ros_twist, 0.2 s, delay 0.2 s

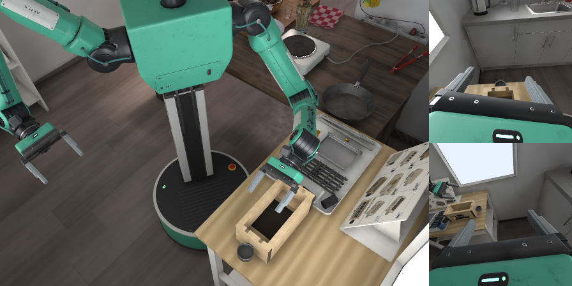R 392 -436 427, 78 49 -40, 53 -85 -1, 110. L 595 103 271, 46 -78 -42, -89 -40 -22, 107. Base. Camera 1096 -146 1242, -61 13 -78, 29 96 -6

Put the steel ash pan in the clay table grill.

right_twist: {linear: {x: 0.000, y: 0.002, z: 0.001}, angular: {x: 0.00, y: 0.00, z: 0.00}}
right_gripper: {position: 0.110}
left_twist: {linear: {x: -0.115, y: 0.192, z: -0.071}, angular: {x: 0.14, y: 0.03, z: -0.55}}
left_gripper: {position: 0.038}
cmd_vel: {linear: {x: 0.000, y: 0.000}, angular: {z: 0.00}}
